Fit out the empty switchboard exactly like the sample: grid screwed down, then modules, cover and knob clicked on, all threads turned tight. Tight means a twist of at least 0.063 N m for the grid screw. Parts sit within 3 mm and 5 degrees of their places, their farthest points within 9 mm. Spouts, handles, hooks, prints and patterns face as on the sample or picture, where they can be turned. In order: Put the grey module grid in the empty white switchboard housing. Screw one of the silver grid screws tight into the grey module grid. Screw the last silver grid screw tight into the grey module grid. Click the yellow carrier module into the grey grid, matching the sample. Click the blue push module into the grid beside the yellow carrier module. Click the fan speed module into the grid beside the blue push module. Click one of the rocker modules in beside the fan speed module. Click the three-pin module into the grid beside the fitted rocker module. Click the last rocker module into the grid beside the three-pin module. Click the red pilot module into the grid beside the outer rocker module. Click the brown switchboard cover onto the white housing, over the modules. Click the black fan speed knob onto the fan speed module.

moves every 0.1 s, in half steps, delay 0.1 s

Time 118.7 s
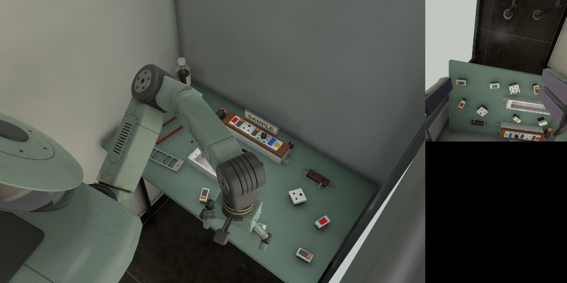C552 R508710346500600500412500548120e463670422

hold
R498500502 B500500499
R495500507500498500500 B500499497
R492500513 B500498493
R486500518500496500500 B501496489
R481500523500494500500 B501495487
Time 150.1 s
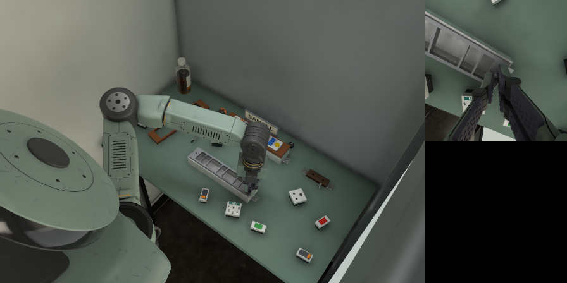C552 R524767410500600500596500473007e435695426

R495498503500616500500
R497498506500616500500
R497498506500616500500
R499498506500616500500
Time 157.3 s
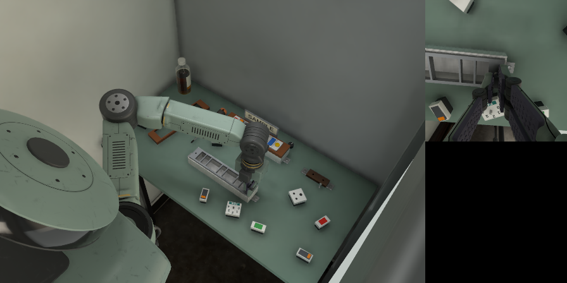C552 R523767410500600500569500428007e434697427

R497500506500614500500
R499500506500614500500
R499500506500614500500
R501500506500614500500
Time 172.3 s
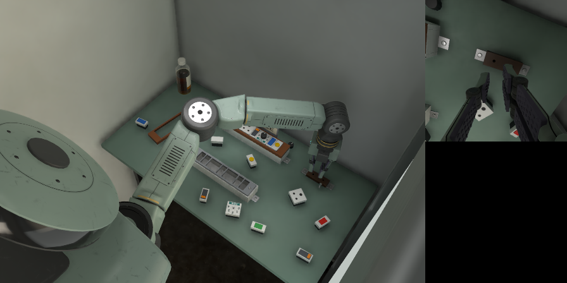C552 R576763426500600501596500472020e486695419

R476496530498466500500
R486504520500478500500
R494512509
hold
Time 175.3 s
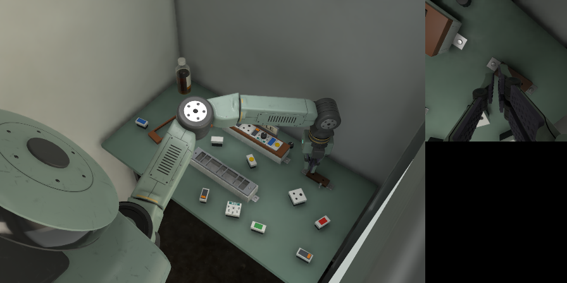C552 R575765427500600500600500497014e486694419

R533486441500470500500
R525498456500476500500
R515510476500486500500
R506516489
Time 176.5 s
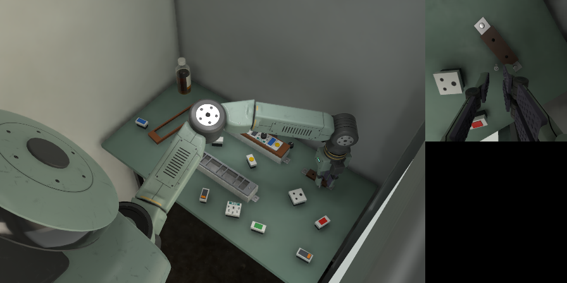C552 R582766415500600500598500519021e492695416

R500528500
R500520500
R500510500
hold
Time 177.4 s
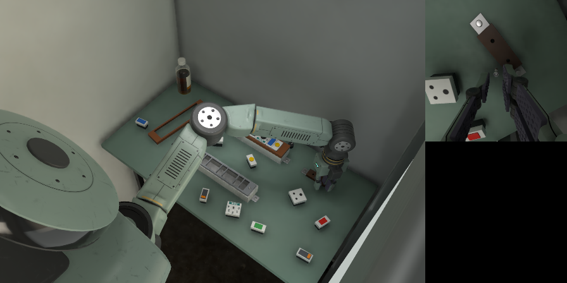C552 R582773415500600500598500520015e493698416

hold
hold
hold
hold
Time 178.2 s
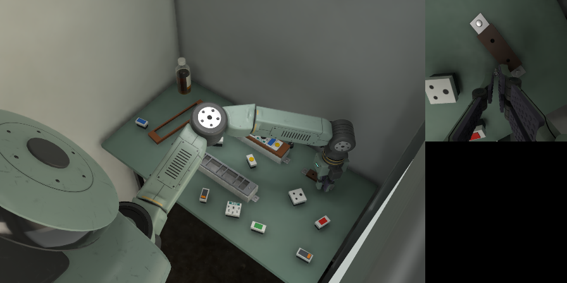C552 R582773415500600500598500520007e493698416

R500490500
R496480501
R483470505500494500500
R466466510500484500500
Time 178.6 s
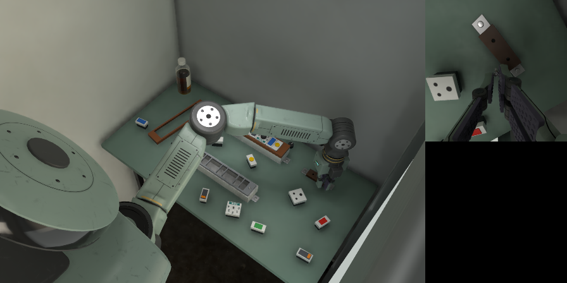C552 R580769415500600500598500521007e491695417

R441474519500472500500
R420484526500464500500
R403488530500458502500
R396488531500454502500
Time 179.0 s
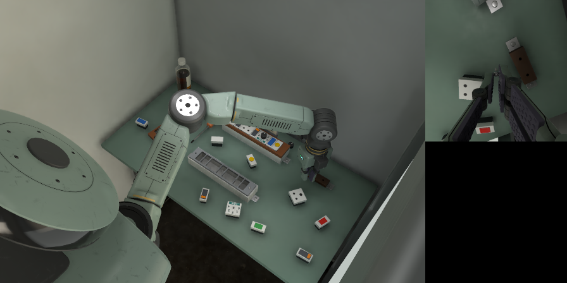C552 R564764421500600500589500545007e475688422

R392488535500452502500
R394488533498452502500e396492513
R394488533498452502500e394508513
R394488533500454500500e396496501
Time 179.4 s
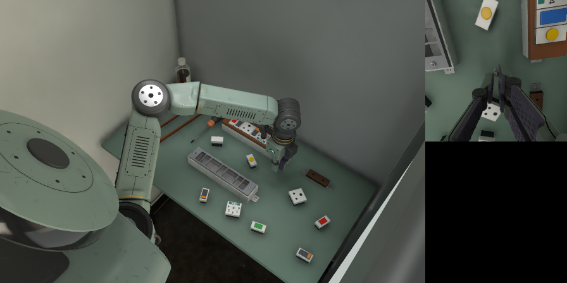C552 R540761428500600500567500575007e451685424

R392488535500452500500
R392488533498452502500
R396488533498454502500e403504484
R396488533500454502500e404512480
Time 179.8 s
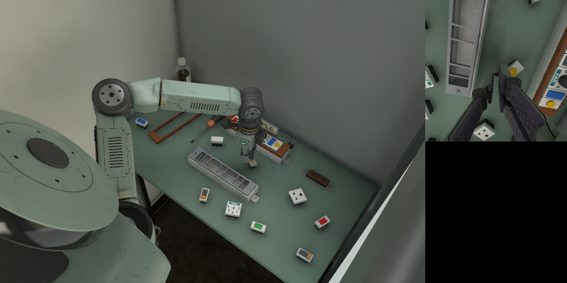C552 R519759435500600500540500592007e434682422

R392488535500452502500e408498468
R396488531500454502500
R403488530500456502500
R416492527500462502500
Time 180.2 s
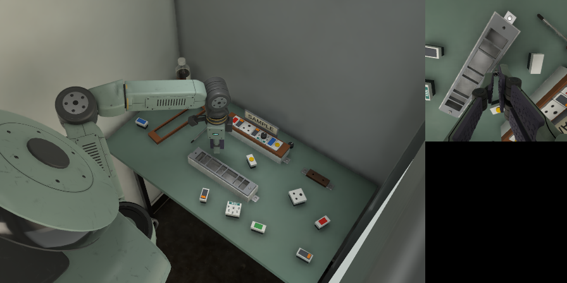C552 R494756443500600500501500600007e410681413

R435504520500470500500
R457514514500480500500
R474520509500490502500
R491520502
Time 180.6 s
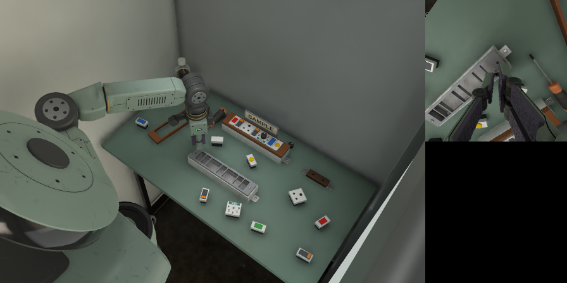C552 R483758446500600500485500599007e403680409

R500514500
hold
hold
hold
R500504500
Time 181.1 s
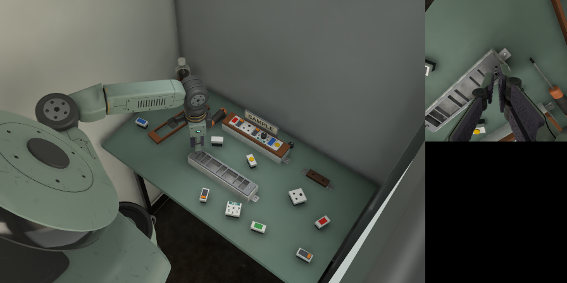C552 R483760446499600500485500599007e403681409

R500510500
R500512500
R500512500
R500512500
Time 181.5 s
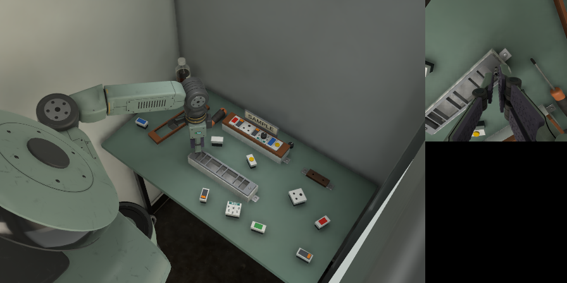C552 R483762446499600500485500599007e403682410

R500510500
hold
hold
hold
R500504500
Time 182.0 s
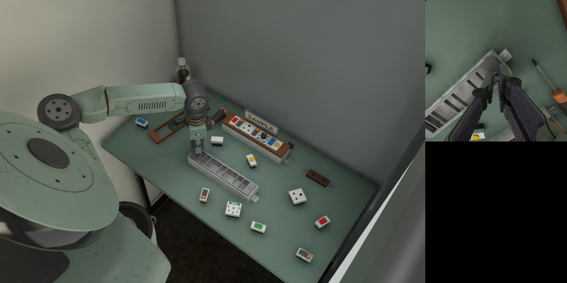C552 R483763446499600500485500599007e403683410

R500508500
R500512500
R500512500
R500512500
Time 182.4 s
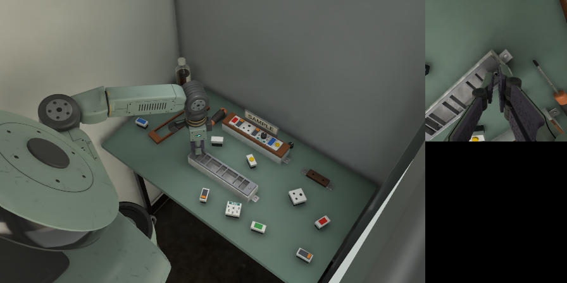C552 R483765446500600500485500599007e403683411

R500510500
hold
hold
R500500498500546498500
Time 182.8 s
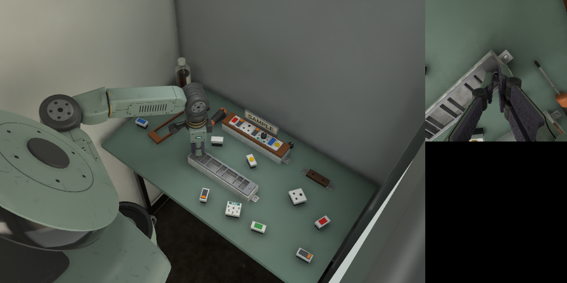C552 R483767446500600500485500599007e403684411

R499500494500596498500e487528502
R497500493500614500500
R497500493500614500500
R495500495500614500500
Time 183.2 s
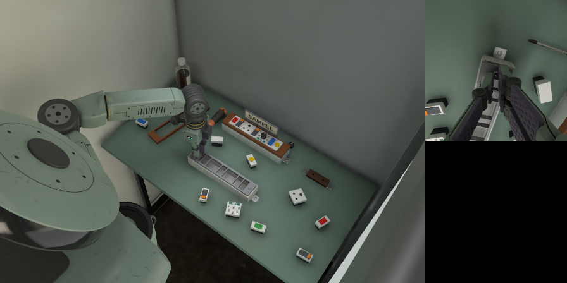C552 R483767445500600500549500587007e401688411

R494500497500616500500
R494500497500614500500
R494500499500612500500
R494500501500614500500e490526500
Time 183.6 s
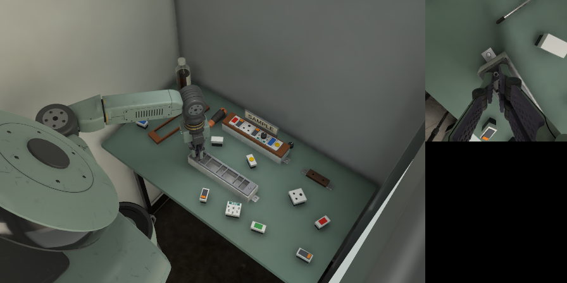C552 R481767444500600500600500508007e398694411

R493500503500614500500
R495500503500616500500
R495500505500616500500
R497500506500614500500
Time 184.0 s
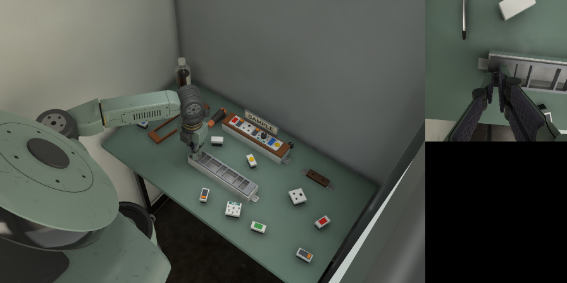C552 R480767445500600500578500438007e397698411

R499500508500616500500
R499500508500614500500
R500500508500612500500
R503500507500614500500
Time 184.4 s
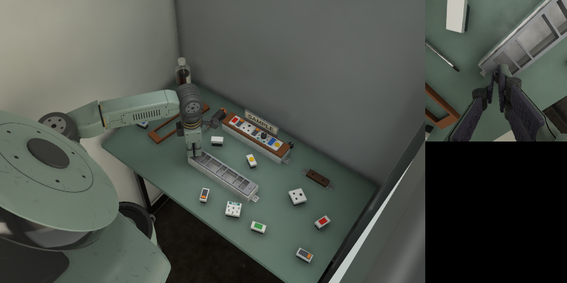C552 R479767446500600500492500400007e396702412

R505500507500614500500
R505500505500614500500
R507498505500616498500
R507498503500614498500
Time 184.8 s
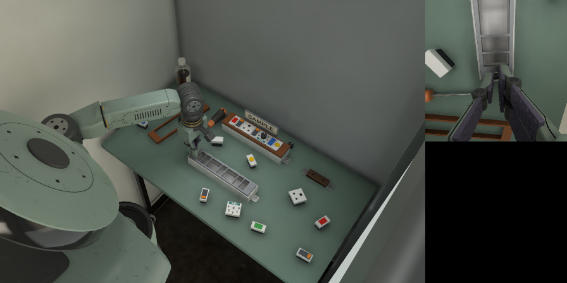C552 R480767448500600500419500442007e397704412

R508498501500614500500e503516505
R508498500500614500500
R508498500500614500500
R507498497500616500500
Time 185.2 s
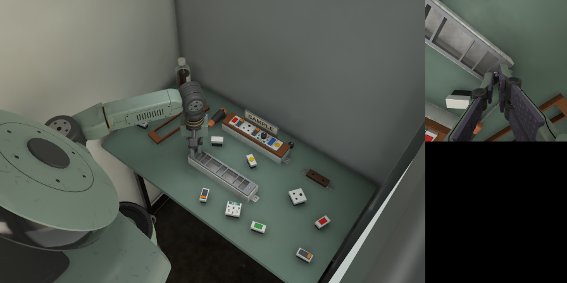C552 R482767448499600500401499513007e398707413

R507498497498608500500
R505498497498574500500
R502498498500540498500
R500498498500522498500
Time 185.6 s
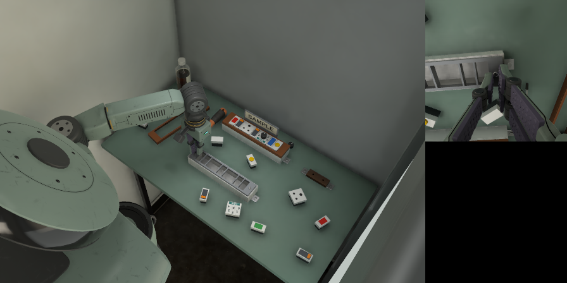C552 R483767447500600500430500571007e399708414

R500498498500518500500
R500498498500518500500
R500498498500518500500
R500498498500520500500
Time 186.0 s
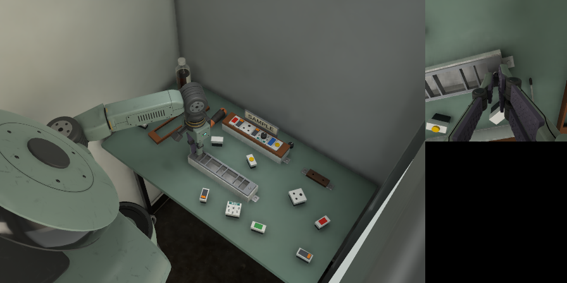C552 R483767447500600500443500582007e399708414

R500498498500520500500
R500498498500518500500
R502498498500518500500e502516502
R503498496500518502500
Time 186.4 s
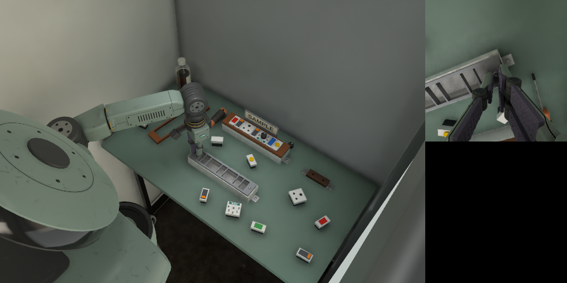C552 R483767447500600500455500589007e399710414

R499498496500514500510
R496498497500506500500
hold
hold
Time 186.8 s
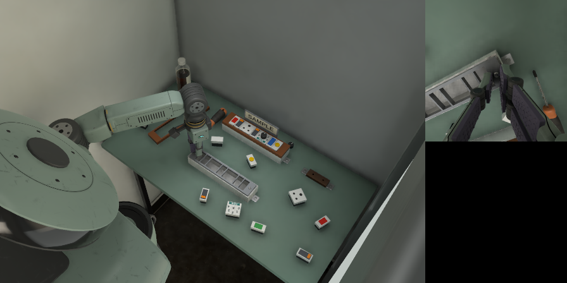C552 R483767446500600500461499592014e398710414

R502500502500484500500
R501498504500442500500
R499498506500404500500
R497498506500388498500
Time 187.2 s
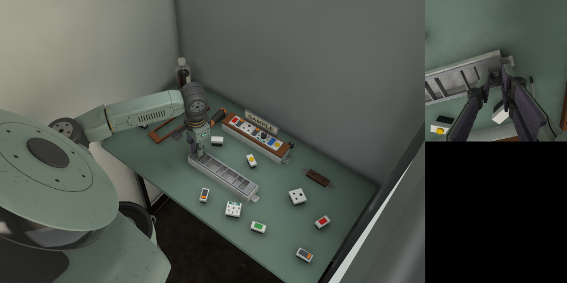C552 R483767447499600500428500569017e399709414

R495500505500386498500
R493500503500386500500
R492500500500384500500
R492500499500384500500
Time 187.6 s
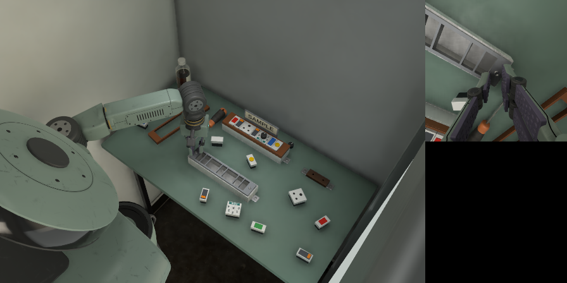C552 R482766448500600500400500502017e398708414

R493500497500386500500
R494500497500386500500
R497500495500386500500
R497500495500384500500
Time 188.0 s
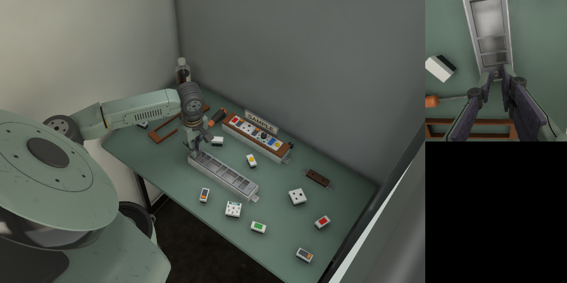C552 R480767447500600500443500418017e397704412

R497500493500386500500
R499500494500386498500
R501500494500384498500
R501500494500386500500
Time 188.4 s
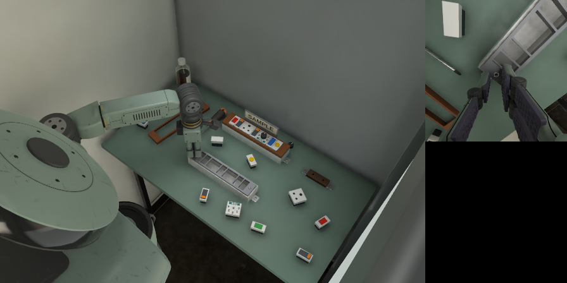C552 R480767446500600500526500403017e396701411

R503498494500386500500
R505498495500386500500e500600510
R505500495500386500500
R504504499500384500500
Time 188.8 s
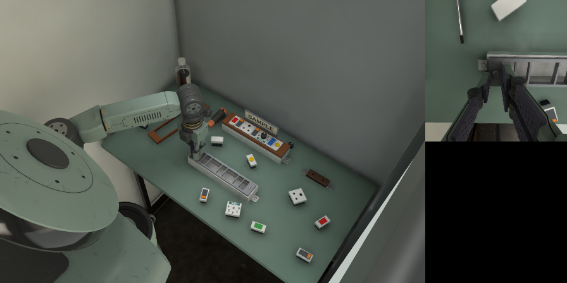C552 R481766444501600500584499446017e396708412

R506500499500384500500
R508500500500386500500
R506500501500386500500
R506500503500386500500
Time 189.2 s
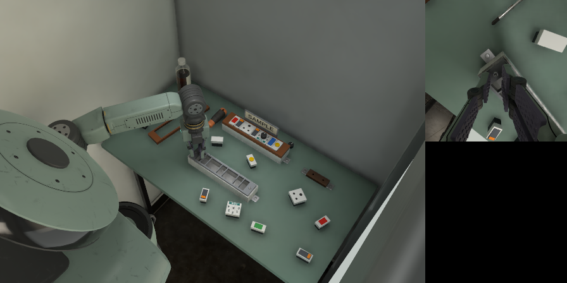C552 R482766445500600500591500541017e397710413

R506500503500386500500
R503502505500384500500
R501502504500402500500
R501500504500442500500
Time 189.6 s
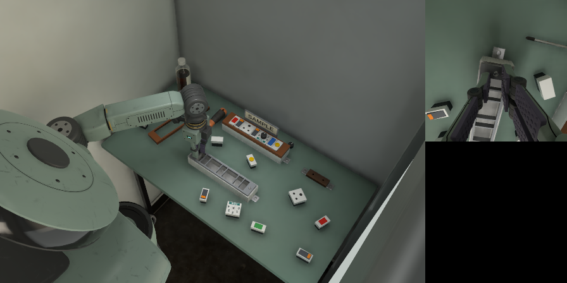C552 R483767445500600500532500595017e398708414

R502500502500474500500
R500500500500486500500
R500500500500488500500
R500500500500488498500
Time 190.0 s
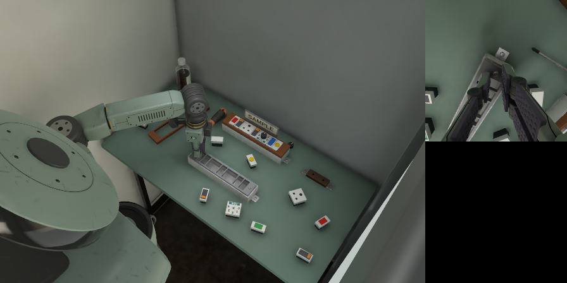C552 R483767446500600500517500599017e399707414

R500500500500488498500
R500500500500486500500
R500500502500486500500
R500502502500488500500
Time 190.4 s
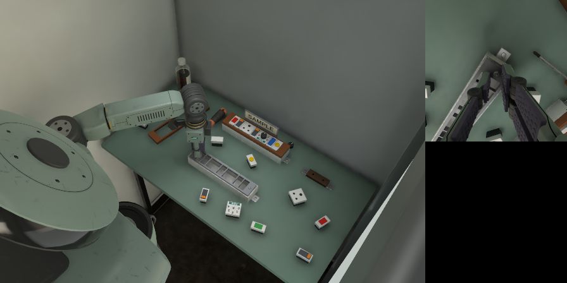C552 R483767446500600500508500600017e398707414

R500500500500488500500
R500500500500486500500
R500500500500486500500
R500500502500486500500
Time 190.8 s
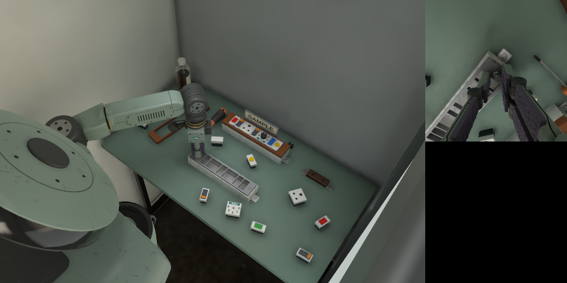C552 R483767446500600500497500600017e398707414

R502500502500488500500
R506500499500490500500e507514505
R505502497500490500500e507436495
R498502500500488500483e511372484
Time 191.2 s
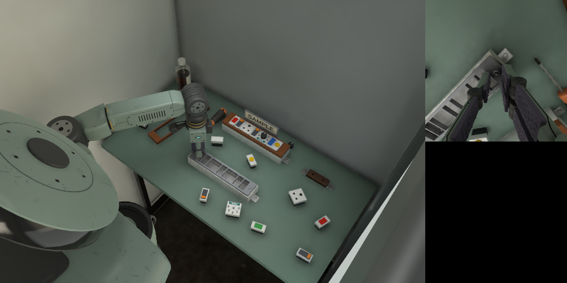C552 R484767446500600500488500599017e399702414

R493498503
Re503474494
hold
R498500500500498500500
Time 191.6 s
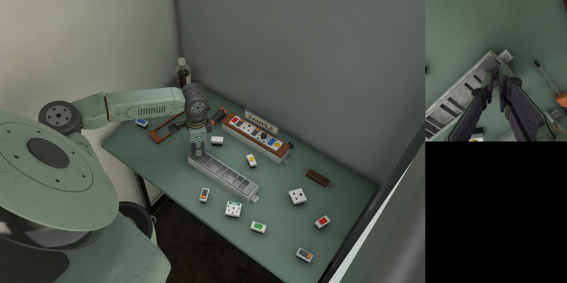C552 R483767446500600500485500599007e401691412

hold
hold
hold
hold
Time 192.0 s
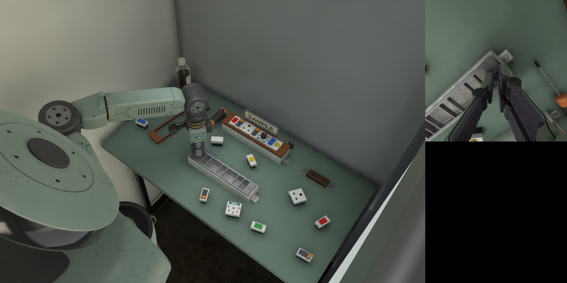C552 R483767446500600500484500599007e401691412

hold
R498500498500550500500
R499498494500598500500
R497498493500610500500
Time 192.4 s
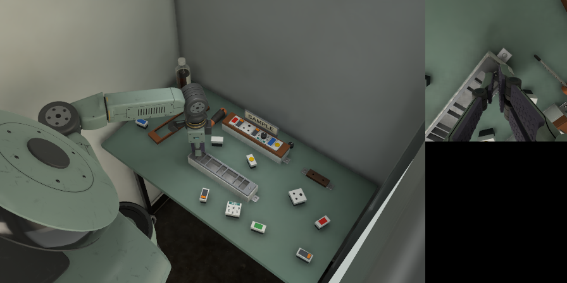C552 R483767446500600500520500598007e400692412

R497498495500612500500
R494498497500616500500
R494498497500616500500e492524500
R494498499500616500500
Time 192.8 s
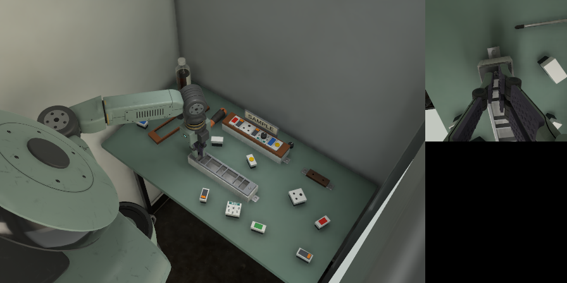C552 R482767445500600500582500558007e399695412

R494498501500616500500
R493498503502616500500
R495498503502616500500
R495498505500616500500
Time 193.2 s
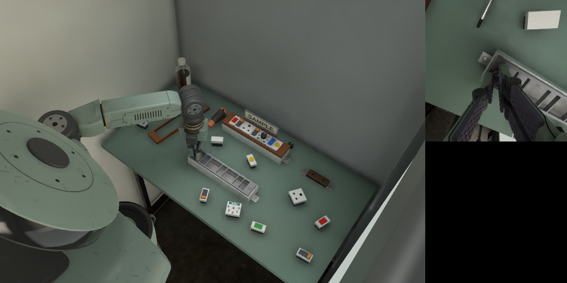C552 R481767444500600500593500464007e397700412

R497498506500612500500
R497498506500612498500e494520499
R499498508500614498500
R500498508500614498500
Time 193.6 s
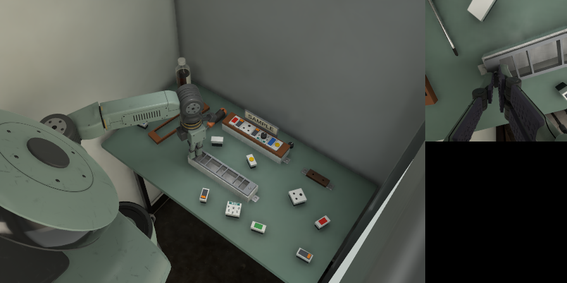C552 R480767445500600499533500405007e396704412

R503498507500614498500
R503498507500616498500
R505498505500612498500
R507498505500616500500
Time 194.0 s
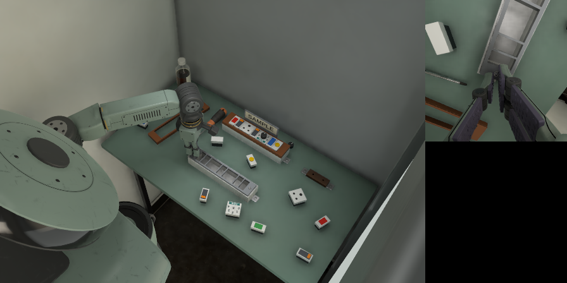C552 R480767447500600499459500409007e396706412

R507498503500614500500
R508498501500614498500
R508498501500616498500
R508498500500614500500
